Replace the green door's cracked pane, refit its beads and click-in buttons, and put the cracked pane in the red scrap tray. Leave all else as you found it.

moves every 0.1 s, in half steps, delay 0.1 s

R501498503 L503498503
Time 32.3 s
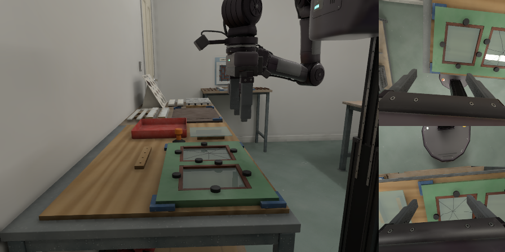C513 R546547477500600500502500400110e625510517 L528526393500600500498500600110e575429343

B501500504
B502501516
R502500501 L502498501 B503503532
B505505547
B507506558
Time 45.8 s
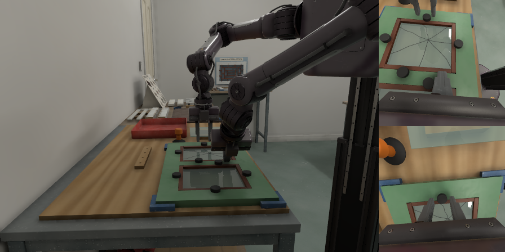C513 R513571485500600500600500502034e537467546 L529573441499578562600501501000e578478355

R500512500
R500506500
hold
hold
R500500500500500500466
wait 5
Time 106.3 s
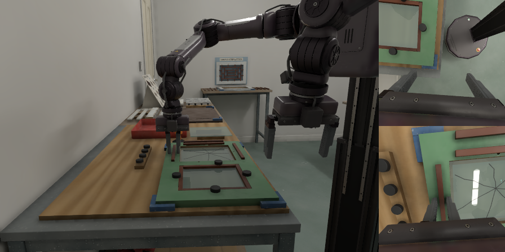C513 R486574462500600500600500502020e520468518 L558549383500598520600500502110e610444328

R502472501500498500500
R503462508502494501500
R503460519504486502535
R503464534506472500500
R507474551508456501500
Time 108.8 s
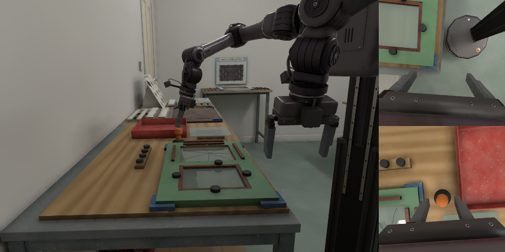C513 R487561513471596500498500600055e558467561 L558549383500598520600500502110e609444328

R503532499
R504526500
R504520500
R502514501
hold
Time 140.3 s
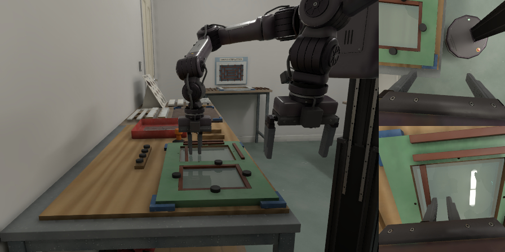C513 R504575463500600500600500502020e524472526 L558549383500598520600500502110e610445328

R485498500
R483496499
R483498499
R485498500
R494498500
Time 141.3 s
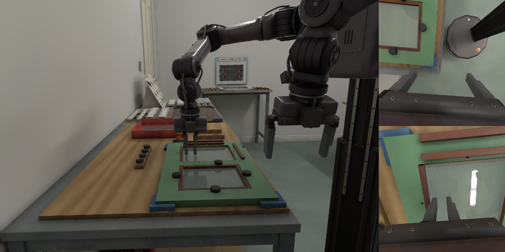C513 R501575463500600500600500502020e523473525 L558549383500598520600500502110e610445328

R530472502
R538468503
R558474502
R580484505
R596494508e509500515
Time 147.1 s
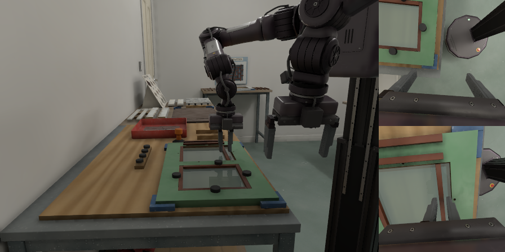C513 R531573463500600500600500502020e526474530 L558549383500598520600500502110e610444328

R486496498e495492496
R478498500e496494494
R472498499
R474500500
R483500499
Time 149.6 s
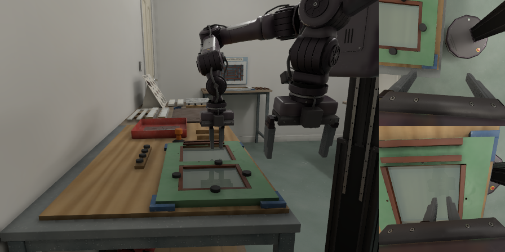C513 R523570464500600500599500511020e526472531 L558549383500598520600500502110e610444328

R486490529500444500500
R483498534500434500500e512484522
R483500536500430500500
R482500534500430500500
R483500534500430500500
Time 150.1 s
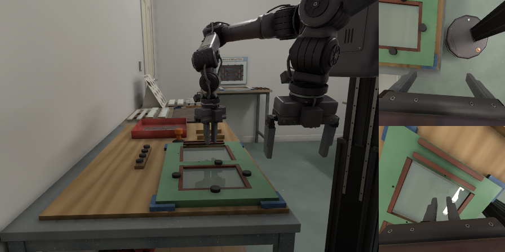C513 R518568473500600500578500563020e530468538 L558549383500598520600500502110e610444328

R483498534499430502500
R483498536499430502500
R483500536500430500500
R485500531502438501500
R487500525502448501500
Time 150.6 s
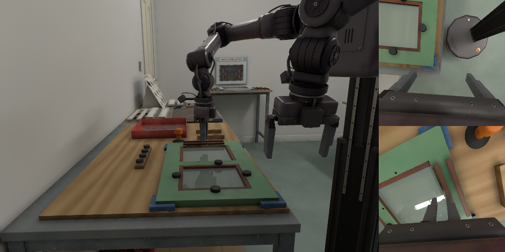C513 R513568482500600500523500597020e536467545 L558549383500598520600500502110e610444328

R492498518500462500500
R498498510500478500500
R500498504500490500500
hold
hold
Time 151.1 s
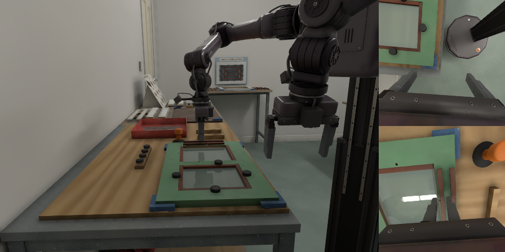C513 R511569486500600500499500600020e538467547 L558549383500598520600500502110e610444328

hold
R507504499
R513510499
R515514500
R513516501
R508514501
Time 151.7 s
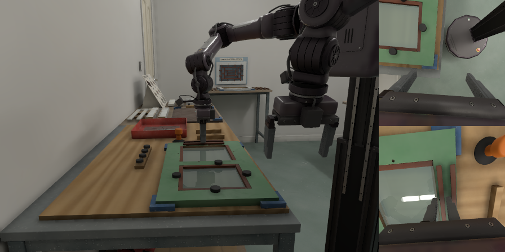C513 R513571486500600500499500600020e538468547 L558549383500598520600500502110e610444328

R504512500
hold
hold
R502498501500500500480
hold
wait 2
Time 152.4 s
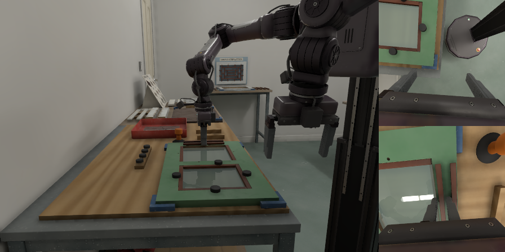C513 R513574486500600500499500600020e537468546 L558549383500598520600500502110e610444328

hold
hold
R503498497
R503492493e490492492
R504486484
R505484467
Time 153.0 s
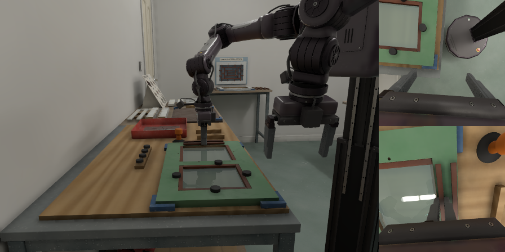C513 R513573486501600500499500600010e537468546 L558549383500598520600500502110e610444328

R508488449
R508492430
R509498415
R512500410
R513500408e455506416
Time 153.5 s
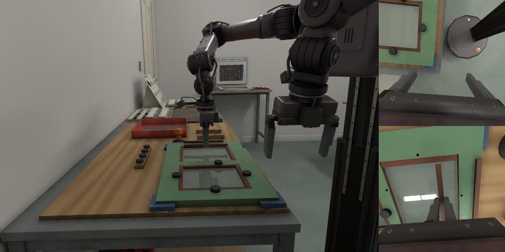C513 R515571470500600500499500600010e528468535 L558549383500598520600500502110e610444328

R512500418e463502422
R509500432
R507500451
R507500473
R505500489
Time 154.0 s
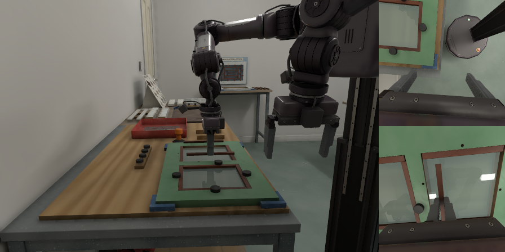C513 R517571450500600500499500600010e520470516 L558549382500598520600500502110e610444328

hold
R500498500
hold
hold
hold
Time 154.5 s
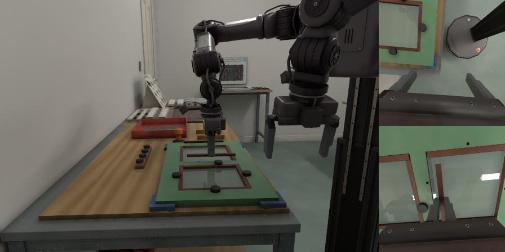C513 R517572448500600500499500600010e519470515 L558549383500598520600500502110e610444328

R497502501501500498500
R490504502500500496500
R490504502499498493500
R490504502499500493500
R494506500500500496500
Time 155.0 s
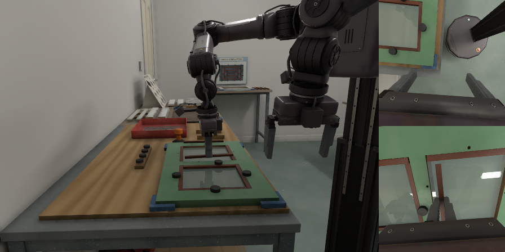C513 R515573448504600500498500600010e519470514 L558549383500598520600500502110e610444328

R496506498
R500506500501500503500
R502506501500500504500
R504508502500500506500
R502506501501500509510
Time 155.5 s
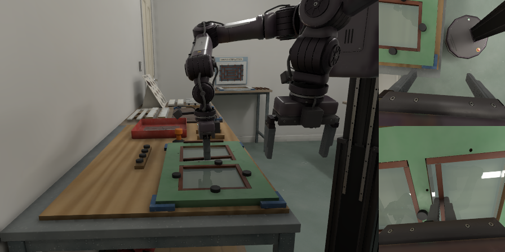C513 R514574448504600500498500600010e519471514 L558549383500598520600500502110e610444328

R502504501500500506500
hold
hold
hold
R502498501
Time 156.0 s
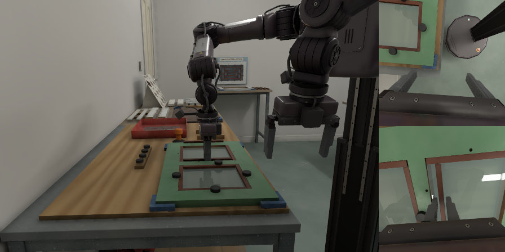C513 R514576448500600500498500600020e519472514 L558549383500598520600500502110e610444328

hold
R502492501
R502486501
R502482501
R504484502
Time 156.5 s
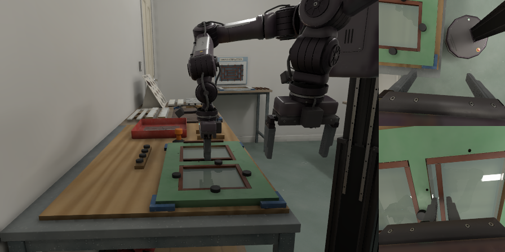C513 R514574448500600500498500600020e519471514 L558549383500598520600500502110e610444328

R503490508
R502496516
R503498525
R502498531
R502500527
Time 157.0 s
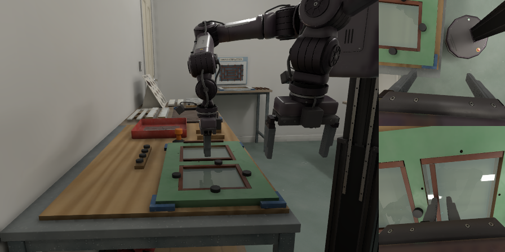C513 R514572452500600500498500600020e520470518 L558549383500598520600500502110e610444328

R500500520
R502504512
R501510503
R503514499
R503512499
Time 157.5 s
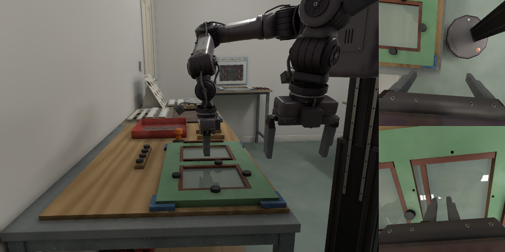C513 R514574456500600500498500600020e522470522 L558549383500598520600500502110e610444328

R502506494
R503502488
R503498482
R502498479
R501498481
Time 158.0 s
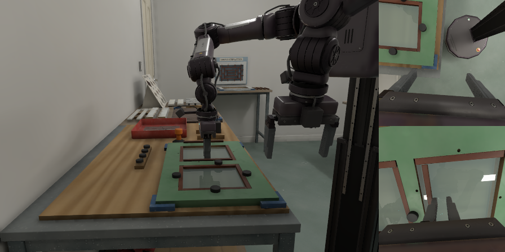C513 R514575453500600500498500600020e521472519 L558549383500598520600500502110e610444328

R502498484
hold
hold
R501498507
R502496516
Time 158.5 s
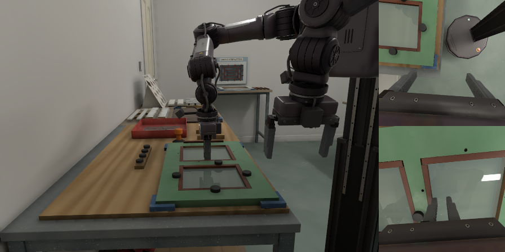C513 R514575450500600500498500600020e520472516 L558549383500598520600500502110e610444328

R502490522
R503482525e505484515
R501474529
R500470537
R498476556
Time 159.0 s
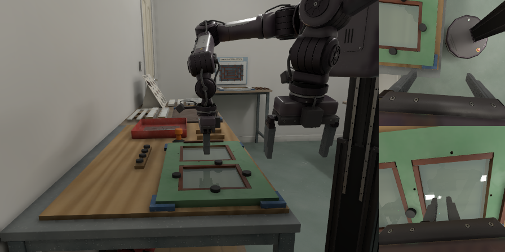C513 R514572456500600500498500600020e522469522 L558549383500598520600500502110e610444328

R495484574
R494492593
R493498605
R494500604
R496500592
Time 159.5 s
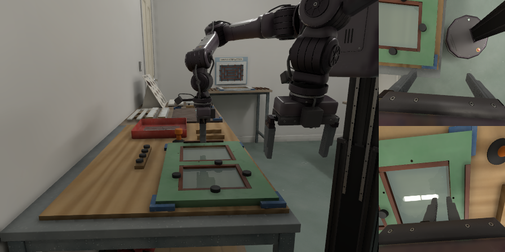C513 R512568481500600500498500600020e533467541 L558549383500598520600500502110e610444328

R497500564502500501500
R499500539
R500498515
R501498503
hold
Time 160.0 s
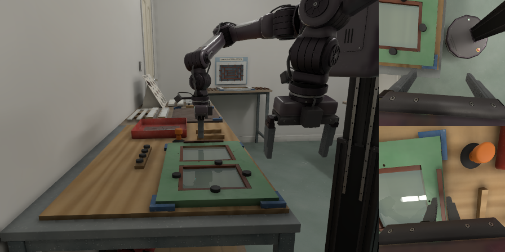C513 R511569493500600500498500600020e543467551 L558549383500598520600500502110e610444328

hold
R509504499
R513510499
R515514500
R513516499
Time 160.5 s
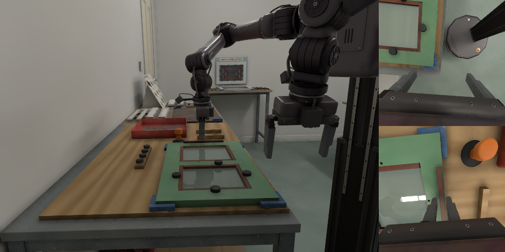C513 R512570493500600500498500600020e543467551 L558549383500598520600500502110e610444328

R507514499
R503512499
hold
hold
R503498499500500500480
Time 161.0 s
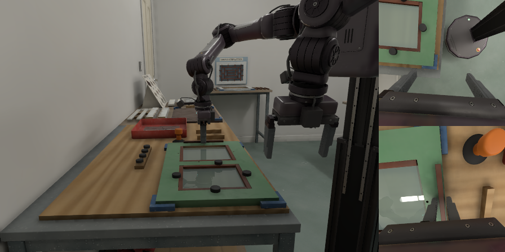C513 R513574493500600500498500600020e542468551 L558549383500598520600500502110e610444328

hold
hold
hold
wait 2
R503496499
R504492495
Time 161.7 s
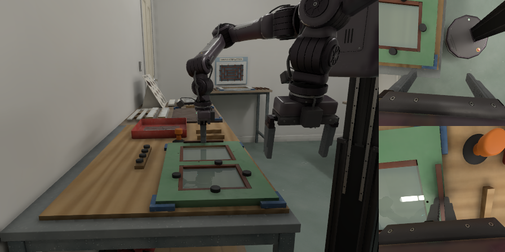C513 R513574493500600500498500600010e542468551 L558549383500598520600500502110e610444328

R505488487
R509488473
R510488461
R513494449e463496465
R515498443
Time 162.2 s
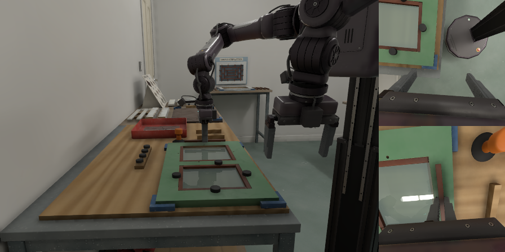C513 R515571486500600500499500600010e539468548 L558549383500598520600500502110e610444328

R513500453
R510500470
R506500485
R503498497
hold
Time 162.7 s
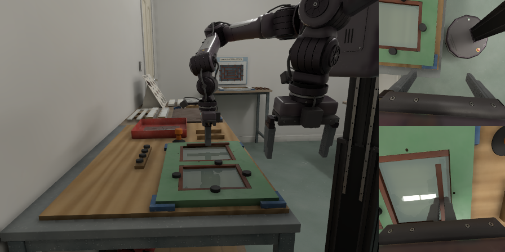C513 R517572477500600500498500600010e532468541 L558549383500598520600500502110e610444328

hold
R496502498499500497500
R492504499500500496500
R489504500500500494500
R489504500501500492500
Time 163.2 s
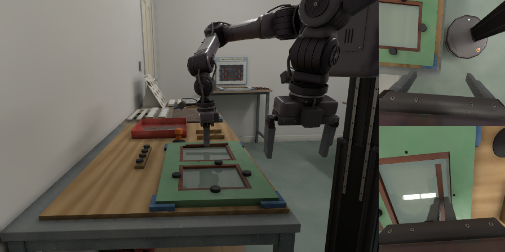C513 R515572478503600500498500600010e532468540 L558549383500598520600500502110e610444328

R493506501
R497506501
R500506500499500502500
R503506499500500506500
R503506499499500508500
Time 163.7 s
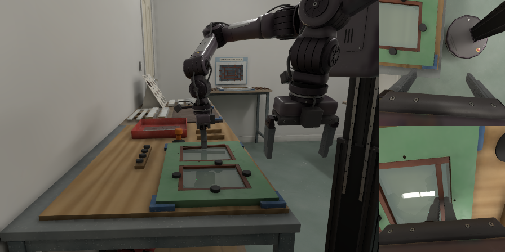C513 R513574478505600500498500600010e531468538 L558549383500598520600500502110e610444328

R503506499499500508510
R502504501500500506500
hold
hold
hold
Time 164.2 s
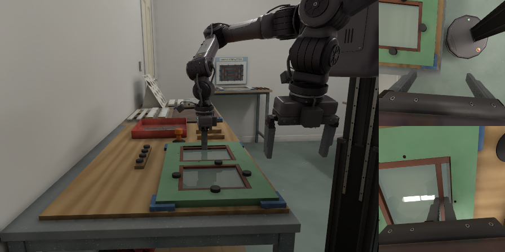C513 R513576478500600500498500600017e531469539 L558549383500598520600500502110e610444328

hold
R503496499
R504492500
R504486500
R502484501
R501484498
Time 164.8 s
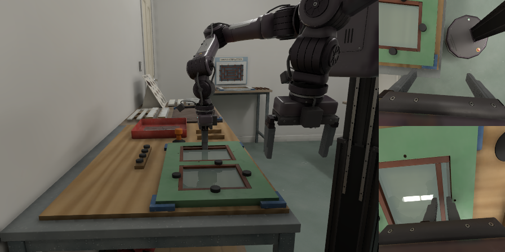C513 R514574478500600500498500600020e532469540 L558549383500598520600500502110e610444328

R503488493
R502494484
R503498473
R504500469
R504500474
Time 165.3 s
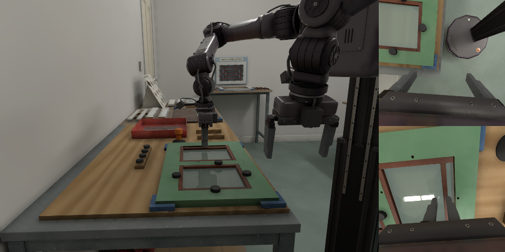C513 R513572474500600500498500600020e530468538 L558549383500598520600500502110e610444328

R503500482
R502504490
R502510496
R502512501
R502512501
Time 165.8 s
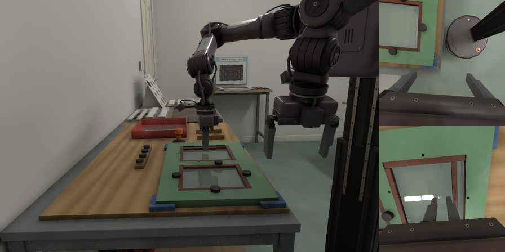C513 R514574470500600500498500600020e528469534 L558549383500598520600500502110e610444328

R501506507
R503500514e502496501
R503498519e504492506
R502498520
R503498519
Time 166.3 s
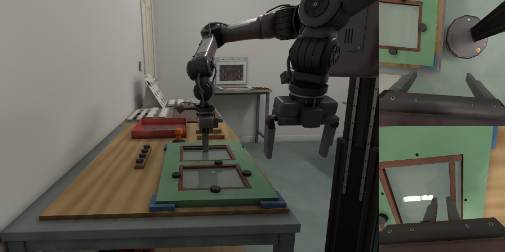C513 R514575472500600500498500600020e528469535 L558549383500598520600500502110e610444328

R502498516
hold
hold
R503498493
R502498484
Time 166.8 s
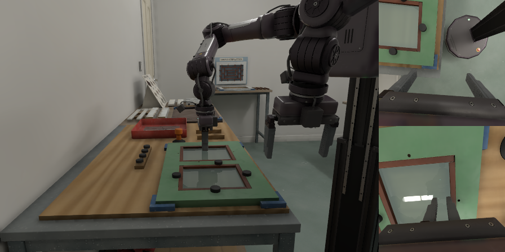C513 R514575476500600500498500600020e530469538 L558549383500598520600500502110e610444328

R502492479
R502484479
R495474487
R484468496500500500514
R464472504
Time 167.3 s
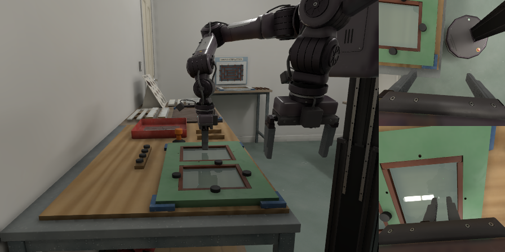C513 R513572471500600500498500600020e528468535 L558549383500598520600500502110e610444328

R441480512
R421488517
R406494522
R401498524
R401500524
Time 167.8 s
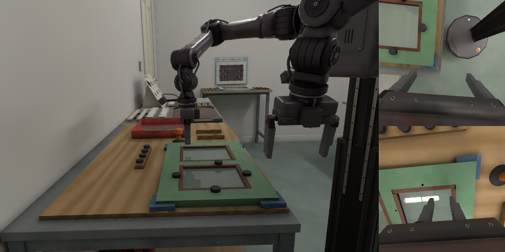C513 R495568475500600500498500600034e527466533 L558549383500598520600500502110e610444328

R401500524e473496452
R401498524
R409496521501500503500
R422498520
R444498515
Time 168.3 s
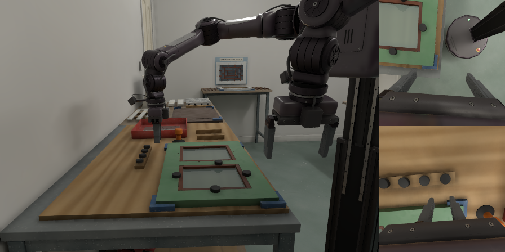C513 R470568480500600500498500600034e521466521 L558549383500598520600500502110e610444328

R468498510
R488498504
hold
hold
hold
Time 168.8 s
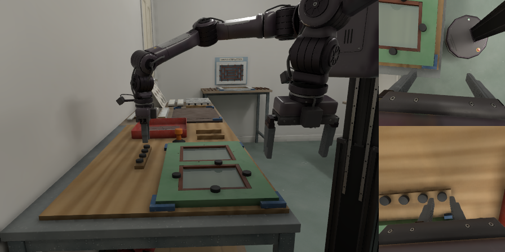C513 R458568483500600500498500600034e519467515 L558549383500598520600500502110e610444328

R502506501
R502516501
R504522500
R504520500
R503516499
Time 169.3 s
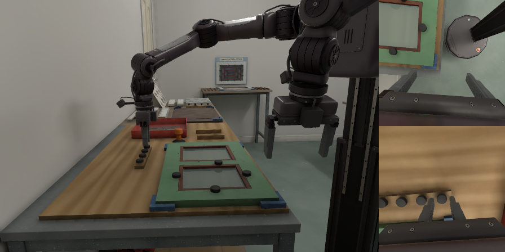C513 R458572483500600500498500600034e519469514 L558549383500598520600500502110e610444328

R504512500
hold
hold
R503498499500500500466
hold
